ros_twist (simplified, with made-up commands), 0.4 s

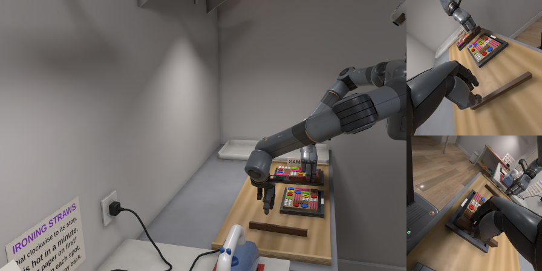R 383 -114 90, 0 0 -100, -7 100 0, 7, tips 17 35 123, 25 59 124, 6 59 124, -14 43 56. L 502 249 99, 1 -1 -100, -2 100 -1, 21, tips 17 -28 124, 25 -66 125, 6 -66 125, -13 -40 67. Base. Camera 280 1515 709, 33 -91 -26, -94 -33 -3

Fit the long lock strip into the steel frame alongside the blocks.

right_twist: {linear: {x: 0.000, y: 0.005, z: -0.021}, angular: {x: 0.00, y: 0.00, z: 0.00}}
right_gripper: {position: 0.000}
right_thumb: {thumb_x: 0.000, thumb_y: 0.000, thumb_z: 0.000}
right_index: {index_x: 0.000, index_y: 0.000, index_z: 0.000}
right_middle: {middle_x: 0.000, middle_y: 0.000, middle_z: 0.000}
right_ring: {ring_x: 0.000, ring_y: 0.000, ring_z: 0.000}
left_twist: {linear: {x: 0.006, y: 0.013, z: -0.015}, angular: {x: 0.02, y: 0.00, z: -0.06}}
left_gripper: {position: 0.021}
left_thumb: {thumb_x: 0.000, thumb_y: 0.000, thumb_z: 0.000}
left_index: {index_x: 0.000, index_y: 0.000, index_z: 0.000}
left_middle: {middle_x: 0.000, middle_y: 0.000, middle_z: 0.000}
left_ring: {ring_x: 0.000, ring_y: 0.000, ring_z: 0.000}
cmd_vel: {linear: {x: 0.000, y: 0.000}, angular: {z: 0.000}}
